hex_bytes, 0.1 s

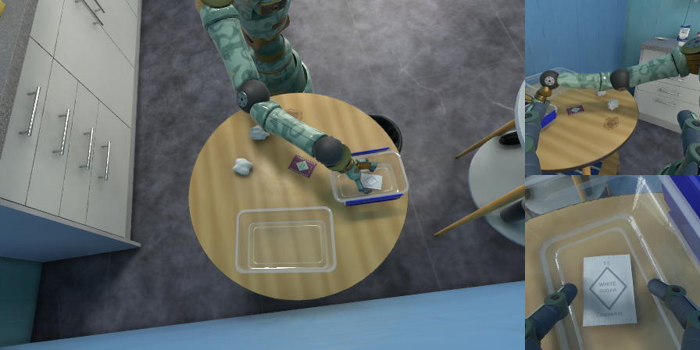R 153 777 286, 62 77 -15, -23 0 -97, 47, tips 0 -29 96, 0 29 97. L 227 492 671, -84 12 -53, -53 1 84, 83, tips 0 50 96, 0 -49 97. Camera 800, -15 92 37, 99 16 0

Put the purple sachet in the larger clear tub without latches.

8227F97357BE81F84D573800800800800800800800800800800800800000800800800800800800
